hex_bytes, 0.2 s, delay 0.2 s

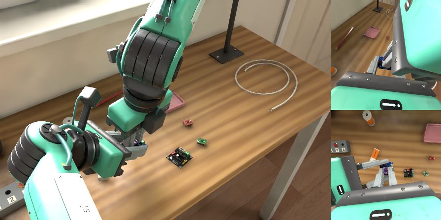R -45 470 411, -17 98 11, 67 3 74, 14. L -49 485 411, 55 58 60, 74 0 -68, 41. Camera 565, 3 69 73, 100 -4 0

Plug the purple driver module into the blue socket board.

800800800800800800BBA800800800800800800BA7
